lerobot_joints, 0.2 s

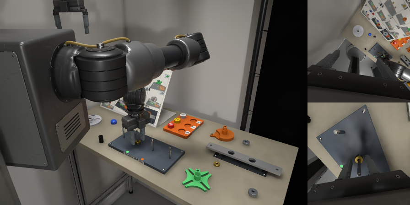R joints 89 33 -118 120 -66 -14 -53, 411 -232 38, 0 0 -100, 74 -67 0, 40. L joints 140 -6 -126 69 -75 61 155, 539 50 470, 0 0 -100, 0 -100 0, 110. Torso joints 816. Base. Camera -363 -446 586, 89 16 -42, 17 -99 -2
{"right_j1.pos": 89.1, "right_j2.pos": 33.0, "right_j3.pos": -117.6, "right_j4.pos": 120.2, "right_j5.pos": -65.5, "right_j6.pos": -14.5, "right_j7.pos": -53.4, "right_grip.pos": 36, "left_j1.pos": 140.5, "left_j2.pos": -5.6, "left_j3.pos": -126.1, "left_j4.pos": 68.6, "left_j5.pos": -75.0, "left_j6.pos": 60.9, "left_j7.pos": 155.5, "left_grip.pos": 100, "t1.pos": 816.3, "forward.pos": 0.0, "left.pos": 0.0, "turn_left.pos": 0.0}

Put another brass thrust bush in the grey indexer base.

{"right_j1.pos": 93.9, "right_j2.pos": 33.4, "right_j3.pos": -117.5, "right_j4.pos": 123.7, "right_j5.pos": -66.8, "right_j6.pos": -11.1, "right_j7.pos": -50.4, "right_grip.pos": 36, "left_j1.pos": 140.5, "left_j2.pos": -5.4, "left_j3.pos": -125.9, "left_j4.pos": 68.9, "left_j5.pos": -75.0, "left_j6.pos": 60.7, "left_j7.pos": 155.6, "left_grip.pos": 100, "t1.pos": 816.4, "forward.pos": 0.0, "left.pos": 0.0, "turn_left.pos": 0.0}
